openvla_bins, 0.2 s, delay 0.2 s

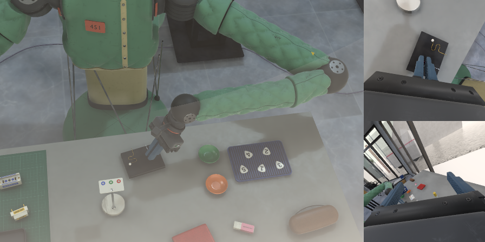R -535 138 1076, 93 35 -7, -35 87 -34, 110. L -97 106 1574, -52 68 51, -52 -73 44, 6. Camera 1411, 7 -56 -83

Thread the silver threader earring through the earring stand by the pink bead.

128 128 128 128 128 128 255 130 107 98 127 130 132 8
